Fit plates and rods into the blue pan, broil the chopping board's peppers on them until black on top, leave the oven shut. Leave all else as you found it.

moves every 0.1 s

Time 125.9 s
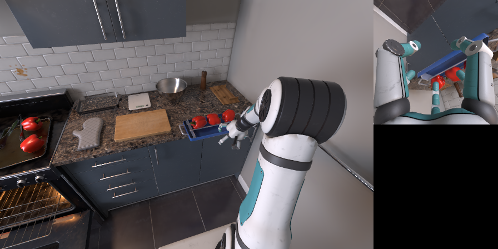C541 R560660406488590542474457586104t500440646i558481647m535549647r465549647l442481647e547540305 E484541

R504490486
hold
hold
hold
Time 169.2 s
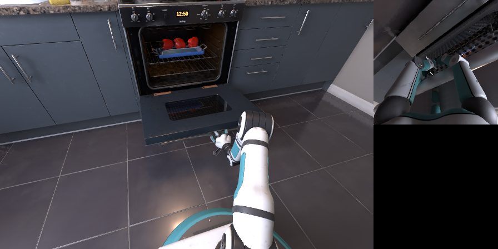C541 R551688449473506596498400506050t500487646i517494647m527534646r473534647l482494647e558592351 E484541

R499453503i494502499m492493500r507492500l506502499
R499452503501500500500i496502499m492492500r508492500l505502499
R499450505m493492500r508491500
R498451506501500500500m493490500r508490500
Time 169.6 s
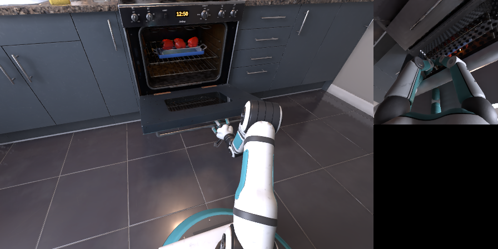C541 R550668451473505596499400504033t500487646i514493647m518525647r482525647l487493647e556577345 E484541

R498451508m493490500r507490500
R497452509501500501500m493490500r507490500
R497453511m493490499r507490499
R496454513501500500500t500502499i496503498m498498498r502497498l504503498
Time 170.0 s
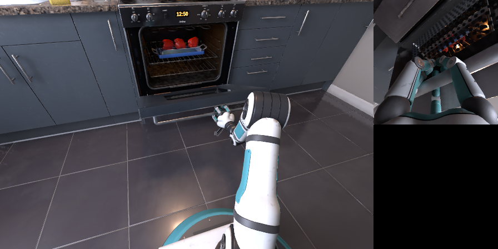C541 R549648455473503596500400503015t500488646i513494647m510514647r490514647l487494647e553565337 E484541

R496455515502500500500t500507497i489505494m496495495r504494495l510505494
R495455516t500511494i484507490m493491492r507491492l516507490
R495456517501500500500t500504498i493503496m498498498r502498498l507503496
R495457519501500500500t500499500i497500499m502503502r498502501l503500499
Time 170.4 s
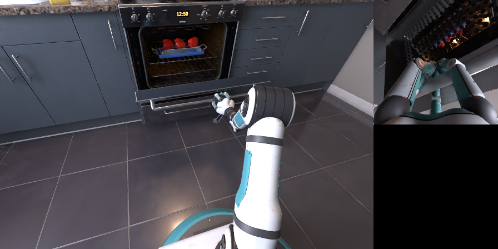C541 R547629462473500596500400500007t500492644i510498645m507511643r493511643l490498645e550558331 E484541

R494458521502500501500i498500499r497503502l502500499
R493459522
R493460524501500500500
R493461526501500500500m501500500
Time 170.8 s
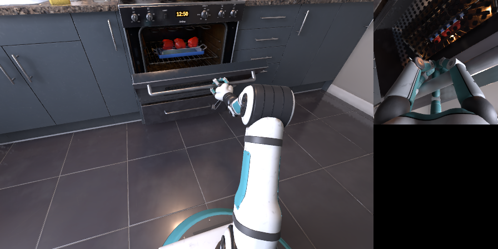C541 R544612473473498596501400498012t500490645i511497646m510514644r491513644l489497646e547556329 E484541

R492462527502500500500
R492464528
R492467528501500501500
R492470527501500501500
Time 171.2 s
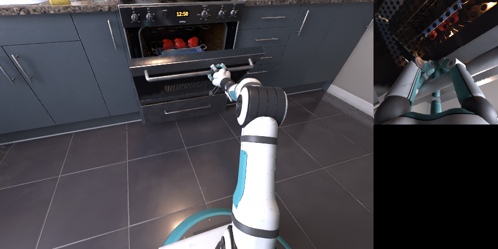C541 R540598485473496596502400496012t500490645i511498646m510514644r491513644l489498646e545558332 E484541

R493475524
R494479521501500500500
R496484516
R497488511501500500500
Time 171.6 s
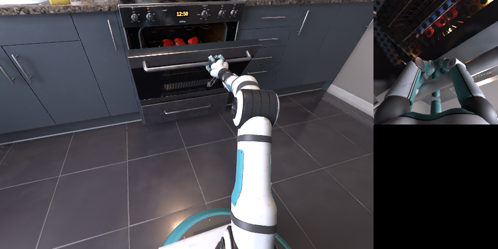C541 R538590494473495596502400495012t500490645i511498646m510514644r491513644l489498646e544563336 E484541

R498493505i496500498
R500497501
Rl504500498
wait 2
B501500500
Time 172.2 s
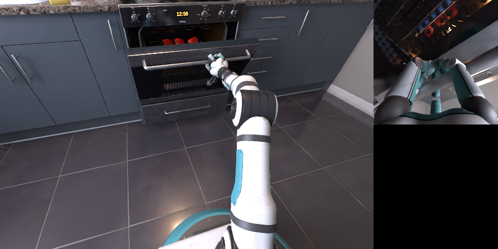C541 R538589495473494596502400495013t500490645i511498646m510514644r491513644l489498646e544564337 E484541

R500499498 B502500500
R501499497 B503500500
R501498496 B503500500
R501498495 B504500500
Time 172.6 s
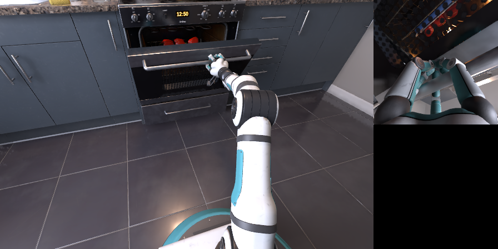C541 R538589494473495596502400495013t500490645i511498646m510514644r491513644l489498646e544563336 E484541

R501499494 B506500500
R502499493 B507500500
R502499492 B507500500
R502498491 B508500499
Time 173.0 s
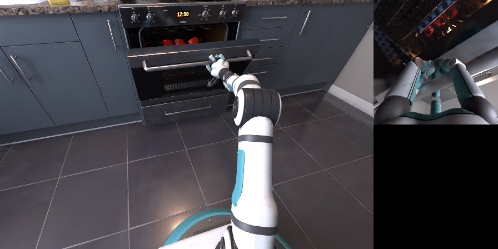C541 R539589491473494596502400495013t500490645i511497646m510514644r491513644l489497646e545561334 E484541

R502499491 B509500499
R503499490 B510500500
R503498489 B511500500
R503499488 B512500500
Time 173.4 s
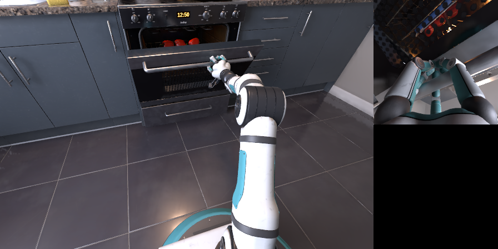C541 R540589487473494596502400495013t500490645i511497646m510514644r491513644l489497646e545558331 E484541

R503499488 B512500499
R503498487 B513500499
R503499487 B514500500
R503499486 B514500500
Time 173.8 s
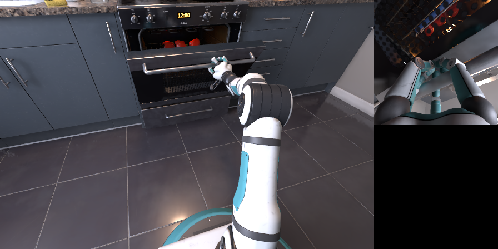C541 R541589482473494596502400495013t500490645i511497646m510514644r491513644l489497646e545554328 E484541

R503499486t500501500 B515501500
R504498485 B515501499
R504499485 B516500499
R505498484 B516500499
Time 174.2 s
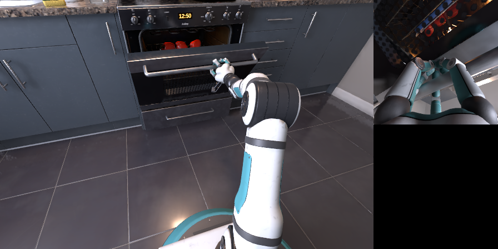C541 R543589475473494596502400495012t500490645i511497646m510514644r491513644l489497646e545551323 E484541

R504499484 B517500500
R503498483 B517500500
R504499484 B517500500
R504499484 B517500499
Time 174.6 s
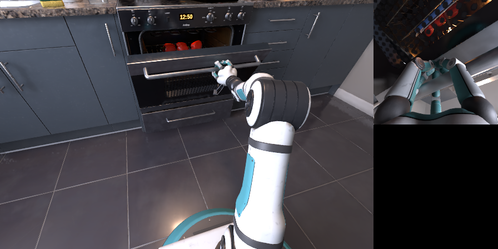C541 R544589469473494596502400495012t500490645i511498646m510514644r491513644l489498646e545547318 E484541

R504499483 B517500499
R505499483 B517500499
R505499483 B517500500
R504499483 B517500500
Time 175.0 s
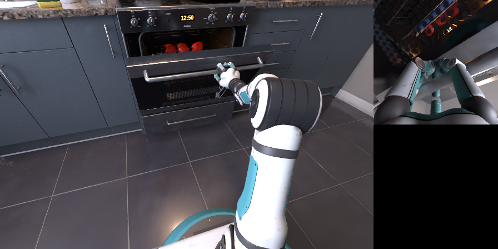C541 R546589461473494596502400495012t500490645i511498646m510514644r491513644l489498646e546544313 E484541

R504498484500499500500 B517500500
R504499484 B517500499
R504499484l503500498 B517500499
R504499484 B517500499
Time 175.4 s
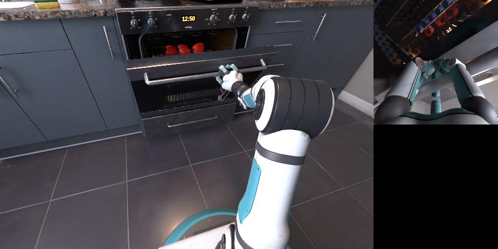C541 R548589455472494596502400495012t500490645i511498646m510514644r491513644l489498646e546542308 E484541

R504499485i497500499l503500499 B516500500
R504499485 B516500500
R504498485i496500498 B515500500
R503499486i496500498l504500498 B515500499
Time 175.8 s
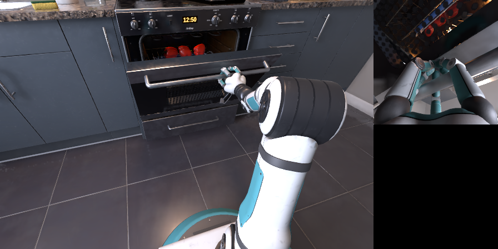C541 R549589448472494596502400495013t500490645i511498646m510514644r491513644l489498646e546540303 E484541

R503499486 B514501499
R503499487 B513501500
R503499488 B512500500
R503498489 B512500500
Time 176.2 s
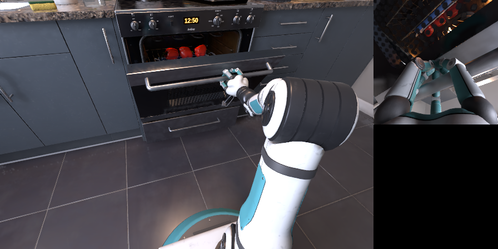C541 R551589443472494596502400495013t500490645i511498646m510514644r491513644l489498646e545538300 E484541

R504499489 B512500499
R503499490 B511500499
R503499490 B509500500
R502499491 B508500500
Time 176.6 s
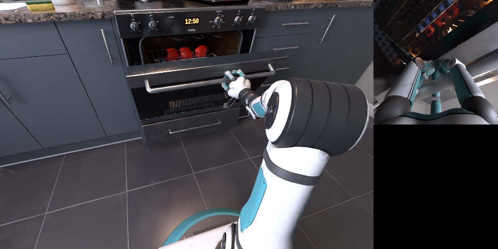C541 R552589438472495596502400495013t500490645i511498646m510514644r491513644l489498646e545537296 E484541

R502499492 B508500500
R502499493 B507500500
R501499494 B506500500
R501499495 B505500500
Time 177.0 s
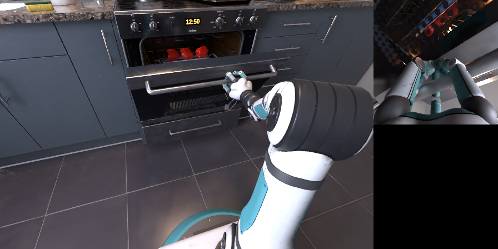C541 R553589436472494596502400495013t500490645i511498646m510514644r491513644l489498646e545536294 E484541

R502499496t500497501i501499501m501501502r499501502l499498501 B504500500
R501499497m500500502r500499502 B503500500
R501499497m499499502 B502500499
Ri500499500m498497501r502497501
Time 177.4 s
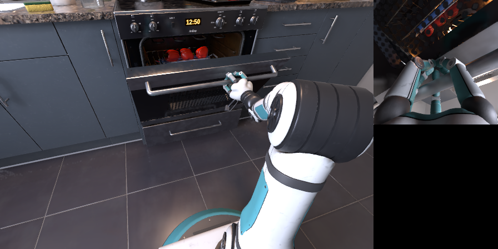C541 R553589434472495596502400495015t500488646i512497647m511514646r490513646l488496647e545536293 E484541

Rm497496500r502497500
Rt500502499i496501498m498497498r502497498l504501498
Rt500500501i499500500m498498500r501498500l500501500
Rm499499500l500501500
Ri501500500l499500500
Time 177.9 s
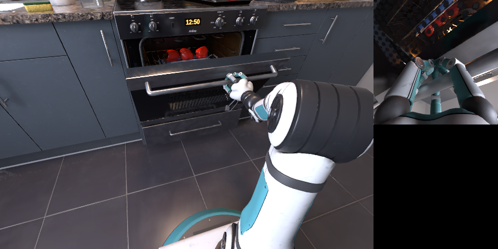C541 R553589434472495596502400495010t500487647i512496647m508511647r492511647l488496647e545536293 E484541

hold
hold
R498495505l501500500
R496490511t500500499
R494485517
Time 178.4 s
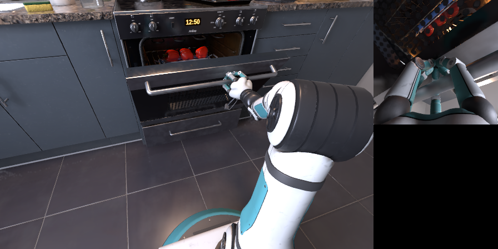C541 R552587437472495596502400495010t500487647i513496647m508511647r492510647l487495647e544536294 E484541

R493480522500499500500
R492479525i499501500l501501499
R492479526
R491481527
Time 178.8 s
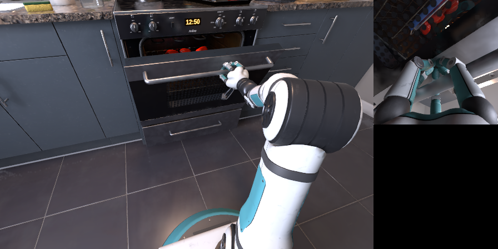C541 R549580447471495596502400495010t500487647i513495647m508511647r492510647l488495647e544538299 E484541

R491482527l501502499
R492484527i499502499
R492486526
R493487525
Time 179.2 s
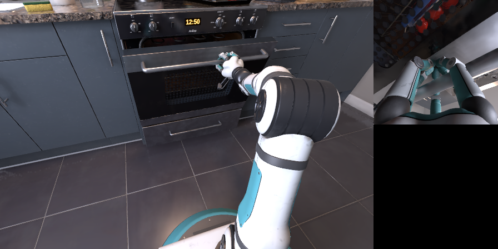C541 R545573459471494596502400495010t500487646i512496647m508511647r492510647l488496646e544541306 E484541

R493488524
R494491520
R496493515l501502500
R497495512
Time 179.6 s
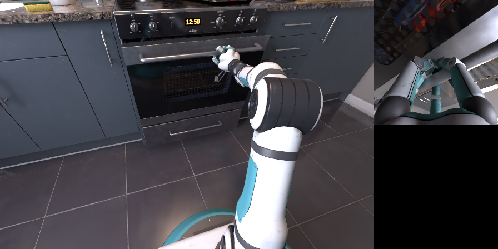C541 R542569469471494596502400495013t500487646i512495647m508513648r492513648l488495647e544544312 E484541

R497498511i499502499r501497498
R498498509i499502499m499496498
R498498508m499495498r501495497
R499498506m499494498r502495497
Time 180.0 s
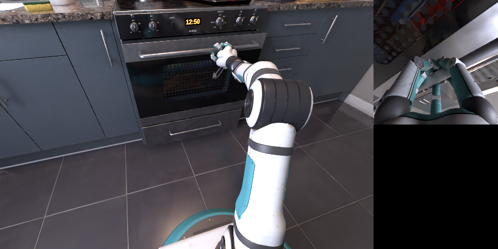C541 R541568474471495596502400495013t500487646i512496646m508513648r492513648l488496647e544546316 E484541

R499499504i499502500r502494497
R500499503m498494497r502494497
R500499503m498493497r502493497l502503498
R499499504i499503499
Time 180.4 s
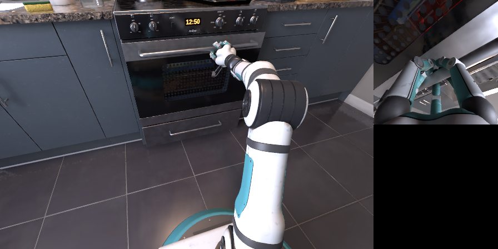C541 R540567477471495596502400495012t500487646i512496647m508513648r492513647l488496647e544547319 E484541

R499499504m498493497r502493497
R500499504m498492497r502493497
R500499503m498492496r502492496
R499499504
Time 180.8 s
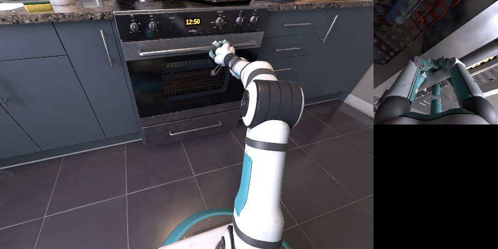C541 R539567479471495596502400495011t500487646i512495647m508511647r493511647l489496646e544549321 E484541

R498499506m498493496
R498499507i499504499m498494497l501504500
R499499506r501495499
R499499503r501497499
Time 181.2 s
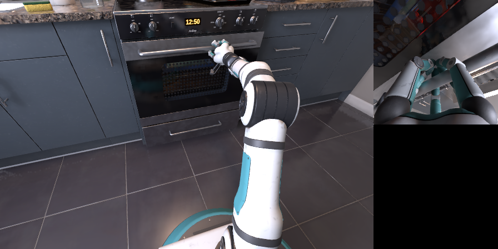C541 R538567482471495596502400495007t500487646i512496647m507508645r493508645l488496647e544550323 E484541

Ri499501499m500501500r500501500l500501499
Ri500501500m500502501r500502500l500500499
Ri500501500r500502501
Rt500498500i502499500m501503501r499503501l498499500
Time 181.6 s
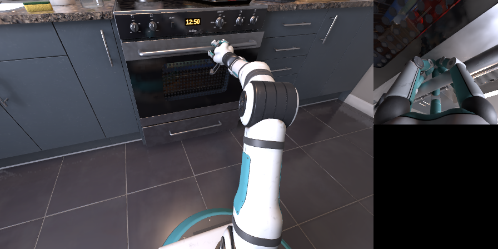C541 R538567482471495596502400495009t500487646i513496647m507510646r492510647l488496646e544551323 E484541

R501499499t500495500i505498500m503505500r497505500l495498500
R501499498t500491500i508497500m505507500r495507500l492497500
R501499497t500489500i510497500m507509500r493509500l490497500
Rt500489500i511496500m507510500r493510500l489497500
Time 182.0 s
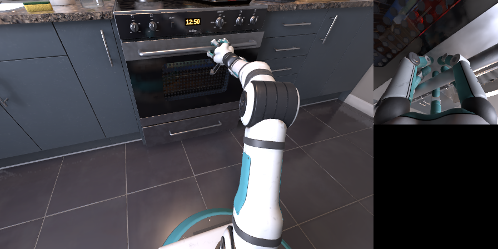C541 R538567482471495596502400495028t500477646i520493646m512517646r487518646l480493646e544550323 E484541

R501499498t500489500i512496500m508510500r493510500l488496500
R501500498t500489500i512496500m508510500r493510500l488496500
R501500498t500489500i512496500m508510500r492510500l488496500
R501499498t500489500i512496500m507510500r492510500l488496500
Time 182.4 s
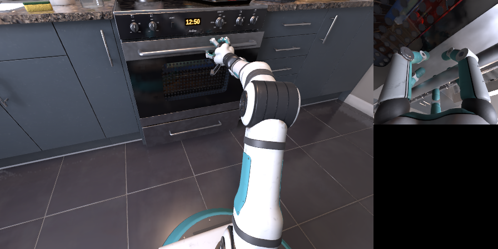C541 R539567481471495596502400495056t500464646i534489646m521529646r479529646l466489646e544550322 E484541

R501499497t500489500i511497500m506509500r493509500l489496500
hold
R500499498i504499500
R500499498
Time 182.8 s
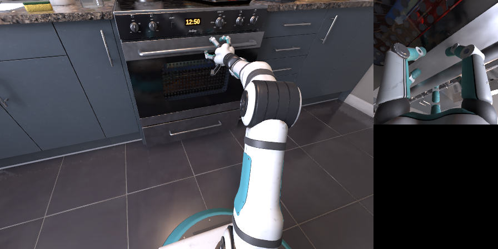C541 R539567481471495596502400495074t500454646i543486647m526536646r474536646l457486646e544550322 E484541

R501500497
R501500497
R502500493
R504499487
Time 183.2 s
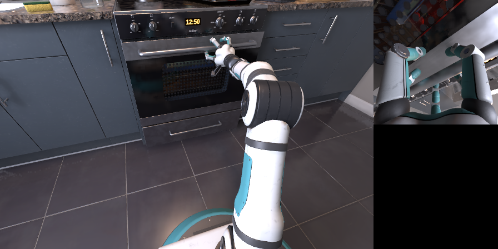C541 R540568478471495596502400495074t500454646i543486647m526536646r473536646l457486646e544549321 E484541

R506499482
R506500479
R506501479
R506500481
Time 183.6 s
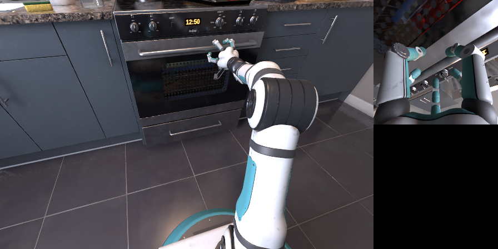C541 R542568470471495596502400495074t500454646i543486647m526536646r473536646l457486646e544544314 E484541

R504500488
hold
hold
hold
hold
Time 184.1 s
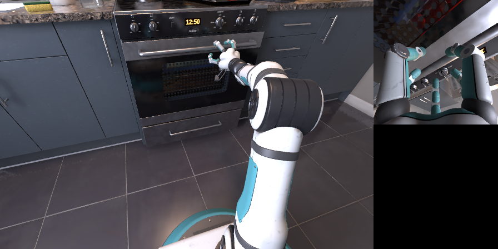C541 R543568468471495596502400495074t500454646i543486647m526536646r473536646l457486646e544543312 E484541

R504493499503500487500t500503500i497501500m498498500r502498500l503501500
R508487498507501473500t500507500i495501500m498496500r503496500l506502500
R511481496510501462500t500505500m498496500
R513479496512501455500t500504500i495501500m498496500r503496500
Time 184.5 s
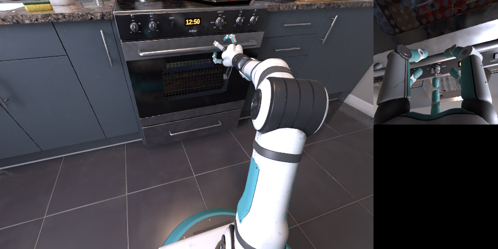C541 R546563467470497595459410484065t500460646i539487646m524533646r476533646l462487646e545543310 E484541

R515476496513501452500t500504500i496502500m497497500r503496500l504502500
R514478496513501451500t500504500i496501500m497497500
R512478497513501451500t500503499i496502499m497497499r502497499l504502499
R508480498514501451500t500509497i487504496m492489496r508489496l513504496
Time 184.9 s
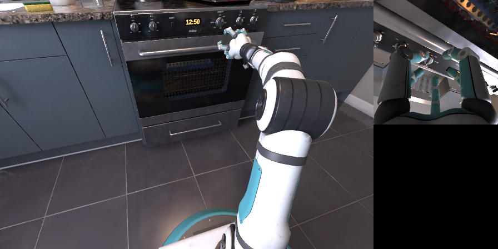C541 R552554466470500596411465472056t500464646i534489646m521529646r479529646l466489646e546542308 E484541

R504482500515501451500t500501500i499500500m499499500r501499500l501500500
R501485502515501451500t500503500i495502499m497496499r503496499l504501499
R499486503515500451500t500496502i506498502m503504502r497505502l494498502
R499485503515500451500
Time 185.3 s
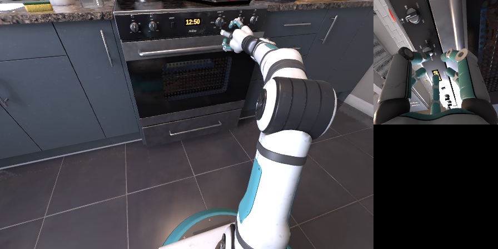C541 R552547467471500596413540473050t500466646i531490646m519526645r481527645l469490645e546542308 E484541

R499486503515500451500
R498487504515500451500
R498490507515500451500
R497493510515500451500
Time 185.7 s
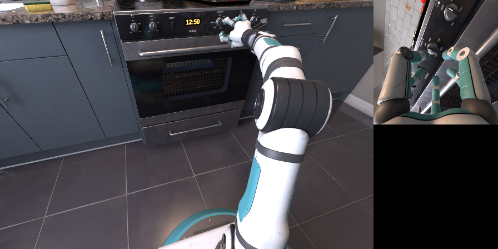C541 R551543470471500596464593489055t500464647i534489646m520528646r479529646l466489646e546543310 E484541

R496495513515500451500
R495495514515500451500
R496496514515500451500
R496496514515500451500
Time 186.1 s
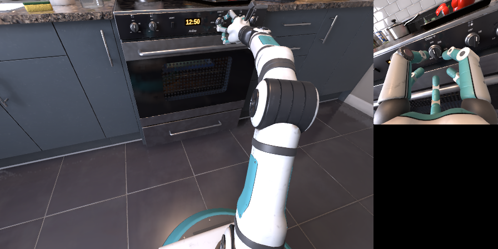C541 R549541477471501596536593510055t500464647i534489646m520528646r479529646l466489646e547546316 E484541

R496497513514500454500
R496497512512500460500
R495497515508500475500
R494498518504500489500
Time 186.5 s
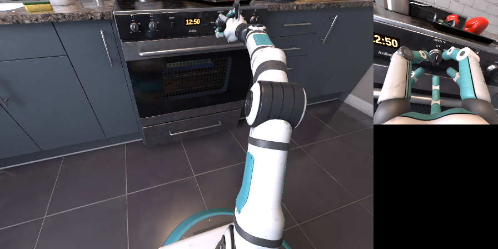C541 R547541483471501596575562522055t500464647i534489646m520528646r479529646l466489646e547550322 E484541

R495500519
R495498518
R495498517
R495499515
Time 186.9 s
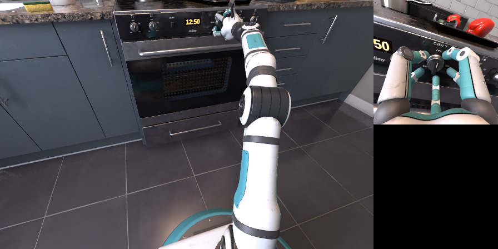C541 R545541491471501596576561522055t500464647i534489646m520528646r479529646l466489646e547558331 E484541

R497499508
hold
Rr498501501
hold
Rt500502500i499500500m500499500r499499501l500500501
Rt500505500i496501500m498497500r501497500l504501500
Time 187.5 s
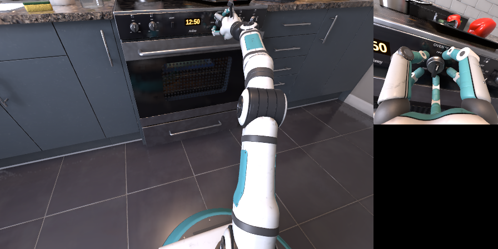C541 R544541492472501596576561522053t500465647i534489646m521528646r481528646l465489647e547560334 E484541

Rt500508500i492503500m496494500r503494500l507502500
R500499500500500501500t500510500i490503500m494492500r505492500l510503500
Rt500511500i489504500m493491500r506491500l511504500
Rt500505500i490503500m494492500r506492500l511504500
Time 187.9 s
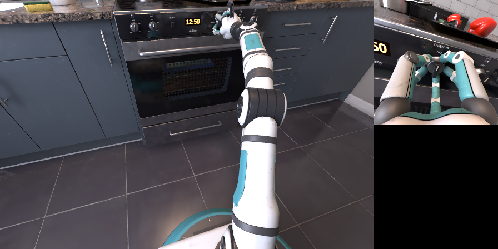C541 R544541493472500596575562522035t500475648i525492647m515521647r485521647l475492647e547560334 E484541

R501499500500500501500t500503498i497501498m499498498r502498498l503501498
Rt500508495i490503493m494492494r507491493l509503494
R500499500500500501500t500515492i482506488m490485489r511484488l517506489
Rt500516491i479507487m488483488r513482487l520507488
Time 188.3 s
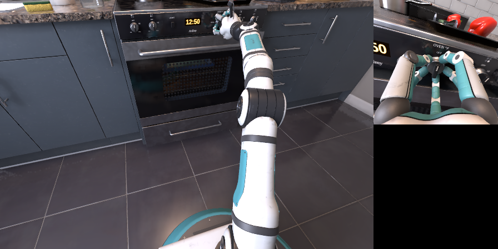C541 R544541493471500596574563522032t500475646i523492646m514520645r486520646l477492645e547561334 E484541

R501499498499500502500r512483488l518506489
R501499498497500510500i480506489
R501499498495500519500
R501499498491501529500i480507489l518504490
